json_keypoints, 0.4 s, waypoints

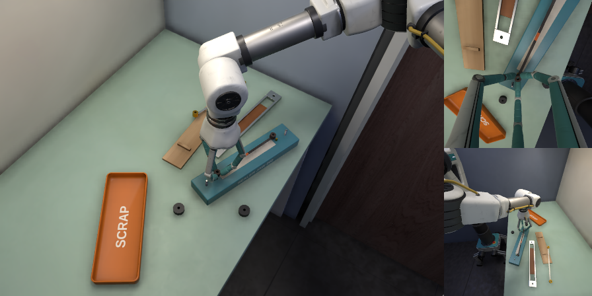R 484 -242 63, 0 0 -100, -92 38 0, 10, tips 0 -11 198, 9 6 199, -11 6 199. Base. Camera 250 208 881, 26 -51 -82, -86 -51 5
{"arm": {"points": [484.6, -242.1, 183.1, 498.2, -247.6, 63.0, 470.2, -236.0, 63.2], "thumb": [0.0, -11.4, 198.4], "index": [9.3, 6.3, 199.2], "middle": [-10.5, 5.7, 199.2]}, "base": [0.0, 0.0, 0.000]}

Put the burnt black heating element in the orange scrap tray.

{"arm": {"points": [486.6, -192.8, 232.0, 508.6, -193.1, 113.6, 489.3, -188.3, 111.7], "thumb": [0.0, -4.4, 196.4], "index": [-2.7, 1.3, 194.2], "middle": [1.4, -0.3, 194.3]}, "base": [0.0, 0.3, 0.000]}
